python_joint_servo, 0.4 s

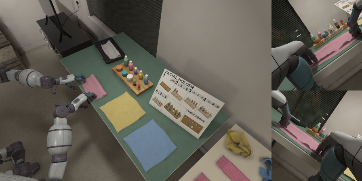R joints 77 39 -51 116 5 -63 55, 822 -85 -7, 51 8 -85, 84 14 52, 77, tips 21 10 153, 29 107 155, 6 108 155. L joints 86 47 -61 114 8 -56 63, 841 121 -7, 52 -9 -85, -84 16 -52, 77, tips 21 -10 153, 30 -107 155, 5 -108 154. Torso joints 279. Base. Camera 684 -863 1054, 37 48 -80, 79 -61 -1
right.servo_j([1.349, 0.684, -0.893, 2.030, 0.084, -1.095, 0.962])
right.gripper.move(0.077)
right.move_thumb(0.021, 0.010, 0.153)
right.move_index(0.029, 0.107, 0.155)
right.move_middle(0.006, 0.108, 0.155)
left.servo_j([1.503, 0.814, -1.070, 1.989, 0.135, -0.978, 1.100])
left.gripper.move(0.077)
left.move_thumb(0.021, -0.010, 0.153)
left.move_index(0.030, -0.107, 0.155)
left.move_middle(0.005, -0.108, 0.154)
torso.move(0.279)
base.move(0.000, 0.000, 0.000)

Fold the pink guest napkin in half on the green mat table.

right.servo_j([1.336, 0.690, -0.893, 2.048, 0.095, -1.111, 0.962])
right.gripper.move(0.065)
right.move_index(0.029, 0.105, 0.155)
right.move_middle(0.006, 0.101, 0.155)
left.servo_j([1.491, 0.824, -1.072, 2.012, 0.150, -0.994, 1.100])
left.gripper.move(0.064)
left.move_index(0.030, -0.104, 0.154)
left.move_middle(0.006, -0.102, 0.154)
